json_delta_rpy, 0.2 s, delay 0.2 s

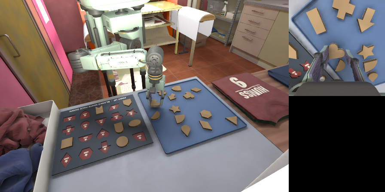R 625 -60 44, 0 0 -100, 67 74 1, 47. Base. Camera 1099 -360 558, -68 34 -65, 49 87 -5

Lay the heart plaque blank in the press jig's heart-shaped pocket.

{"arm": {"position": {"x": 4.2, "y": -40.8, "z": 7.4}, "rotation": {"roll": -0.1, "pitch": 0.0, "yaw": -14.5}, "grip": 0.34}}
